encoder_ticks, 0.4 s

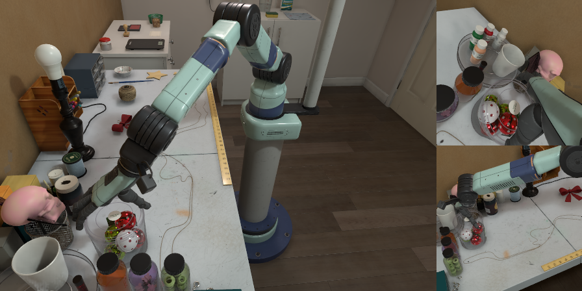R joints -52 56 4 52 -32 53 61, 506 580 864, -9 0 -100, 98 16 -9, 96, tips -4 -12 119, 21 131 107, 4 131 107, -12 131 105, -31 125 83. Camera 355 1004 1394, -11 -78 -61, -99 11 4
1455,2682,2099,2639,1683,2647,2737,96,-4,-12,119,21,131,107,4,131,107,-12,131,105,-31,125,83

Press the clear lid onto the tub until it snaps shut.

1459,2692,2105,2627,1691,2658,2728,96,-5,-9,120,21,129,107,4,130,109,-12,131,105,-31,125,83
